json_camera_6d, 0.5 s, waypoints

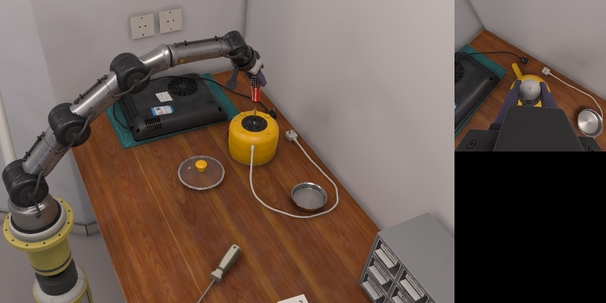R 91 -217 1538, 30 25 92, 81 45 -38, 33. Camera 1934, 3 -73 -69
{"arm": {"position": [0.091, -0.217, 1.538], "rotation": [0.506, -0.860, 0.066, 0.809, 0.447, -0.382], "gripper": 0.033}}

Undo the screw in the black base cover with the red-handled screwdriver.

{"arm": {"position": [0.093, -0.216, 1.536], "rotation": [0.807, -0.522, -0.275, 0.244, 0.720, -0.650], "gripper": 0.000}}
